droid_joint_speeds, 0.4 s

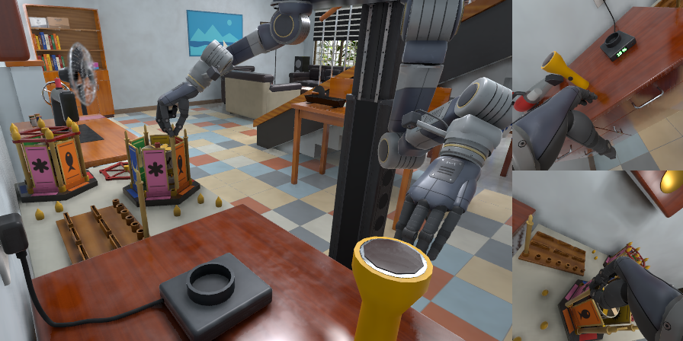R joints 66 67 -98 118 25 -80 75, 476 -255 962, 10 -3 -99, 94 -34 11, 0, tips 15 40 124, 24 51 125, 6 55 125, -10 41 62, -22 39 57. L joints 28 1 22 117 27 -92 -43, 350 379 893, 0 0 -100, -100 0 0, 96, tips 15 12 123, 21 -106 124, 4 -106 125, -13 -107 122, -28 -104 102. Torso joints 622. Base. Camera 829 547 1181, -59 -72 -37, -78 63 1

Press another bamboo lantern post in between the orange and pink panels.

[0.07, 0.00, -0.03, -0.03, -0.03, 0.09, -0.05, 1.00, 0.000, 0.000, 0.000, 0.000, 0.000, 0.000, 0.000, 0.000, 0.000, 0.000, 0.000, 0.000, 0.000, 0.000, 0.000, 0.00, 0.00, 0.00, 0.00, 0.00, 0.00, 0.00, 0.00, 0.000, 0.000, 0.000, 0.000, 0.000, 0.000, 0.000, 0.000, 0.000, 0.000, 0.000, 0.000, 0.000, 0.000, 0.000, 0.000, 0.000, 0.000, 0.000]
